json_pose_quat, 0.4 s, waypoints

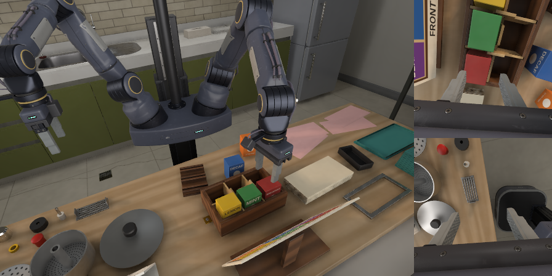R 375 -382 252, 0 0 -100, -100 -8 -1, 76. L 566 177 129, 0 -1 -100, -96 -28 0, 53. Base. Camera 983 -80 599, -79 17 -58, 26 96 -7
{"right": {"position": [0.375, -0.382, 0.252], "rotation": [0.002, -0.736, 0.677, -0.001], "gripper": 0.076}, "left": {"position": [0.566, 0.177, 0.129], "rotation": [0.005, 0.802, -0.598, 0.005], "gripper": 0.053}, "base": [0.000, 0.000, 0.000]}

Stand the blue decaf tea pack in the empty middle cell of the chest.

{"left": {"position": [0.537, 0.167, 0.131], "rotation": [0.004, 0.880, -0.474, 0.005], "gripper": 0.082}}
